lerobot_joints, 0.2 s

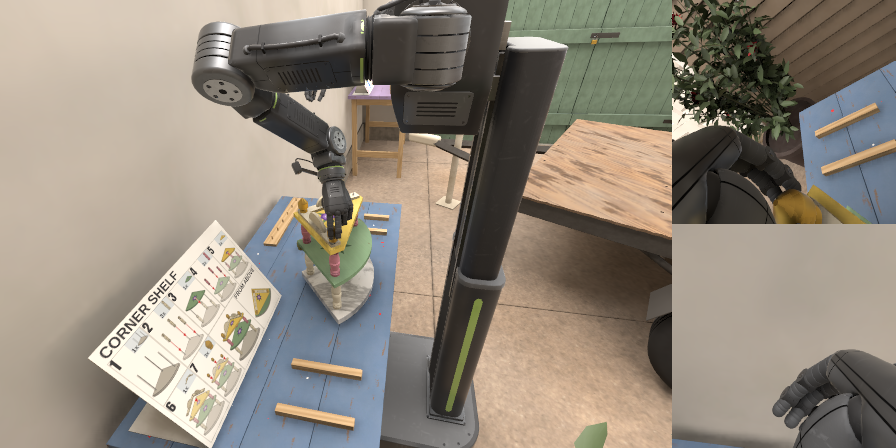R joints 24 111 -50 123 101 -11 38, 421 -381 471, 14 51 -85, 96 -26 0, 30, tips 13 18 104, 17 61 105, 3 60 105, -10 61 102, -24 62 92. L joints 91 7 -137 122 93 -75 -137, 249 124 286, 0 -1 -100, 39 -92 0, 20, tips 13 -23 105, 20 -56 106, 5 -55 105, -8 -35 47, -18 -35 43. Torso joints 934. Base. Camera 87 741 729, 20 -81 -55, -98 -21 -4
{"right_j1.pos": 23.6, "right_j2.pos": 111.4, "right_j3.pos": -50.5, "right_j4.pos": 122.6, "right_j5.pos": 101.1, "right_j6.pos": -11.2, "right_j7.pos": 38.2, "right_grip.pos": 38, "right_thumb_x.pos": 12.9, "right_thumb_y.pos": 17.7, "right_thumb_z.pos": 104.4, "right_index_x.pos": 17.1, "right_index_y.pos": 60.9, "right_index_z.pos": 105.3, "right_middle_x.pos": 3.3, "right_middle_y.pos": 60.4, "right_middle_z.pos": 105.1, "right_ring_x.pos": -10.1, "right_ring_y.pos": 60.9, "right_ring_z.pos": 102.3, "right_little_x.pos": -23.6, "right_little_y.pos": 62.3, "right_little_z.pos": 92.0, "left_j1.pos": 90.8, "left_j2.pos": 6.7, "left_j3.pos": -136.9, "left_j4.pos": 121.9, "left_j5.pos": 93.1, "left_j6.pos": -75.1, "left_j7.pos": -137.0, "left_grip.pos": 25, "left_thumb_x.pos": 13.5, "left_thumb_y.pos": -22.6, "left_thumb_z.pos": 104.8, "left_index_x.pos": 20.3, "left_index_y.pos": -55.7, "left_index_z.pos": 105.8, "left_middle_x.pos": 5.0, "left_middle_y.pos": -55.4, "left_middle_z.pos": 105.1, "left_ring_x.pos": -8.0, "left_ring_y.pos": -35.3, "left_ring_z.pos": 47.3, "left_little_x.pos": -18.2, "left_little_y.pos": -34.7, "left_little_z.pos": 43.1, "t1.pos": 934.1, "forward.pos": 0.0, "left.pos": 0.0, "turn_left.pos": 0.0}

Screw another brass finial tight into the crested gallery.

{"right_j1.pos": 23.7, "right_j2.pos": 111.5, "right_j3.pos": -50.4, "right_j4.pos": 122.8, "right_j5.pos": 101.3, "right_j6.pos": -11.3, "right_j7.pos": 38.2, "right_grip.pos": 38, "right_thumb_x.pos": 12.9, "right_thumb_y.pos": 17.7, "right_thumb_z.pos": 104.4, "right_index_x.pos": 17.1, "right_index_y.pos": 61.3, "right_index_z.pos": 105.1, "right_middle_x.pos": 3.3, "right_middle_y.pos": 59.9, "right_middle_z.pos": 105.1, "right_ring_x.pos": -10.0, "right_ring_y.pos": 60.2, "right_ring_z.pos": 102.2, "right_little_x.pos": -23.6, "right_little_y.pos": 62.5, "right_little_z.pos": 92.0, "left_j1.pos": 92.5, "left_j2.pos": -2.6, "left_j3.pos": -141.6, "left_j4.pos": 128.8, "left_j5.pos": 78.7, "left_j6.pos": -79.6, "left_j7.pos": -147.3, "left_grip.pos": 7, "left_thumb_x.pos": 12.2, "left_thumb_y.pos": -35.0, "left_thumb_z.pos": 101.6, "left_index_x.pos": 18.9, "left_index_y.pos": -47.4, "left_index_z.pos": 103.6, "left_middle_x.pos": 4.6, "left_middle_y.pos": -50.4, "left_middle_z.pos": 102.7, "left_ring_x.pos": -8.1, "left_ring_y.pos": -35.1, "left_ring_z.pos": 47.3, "left_little_x.pos": -17.9, "left_little_y.pos": -34.9, "left_little_z.pos": 43.3, "t1.pos": 932.6, "forward.pos": 0.1, "left.pos": 0.0, "turn_left.pos": 0.0}
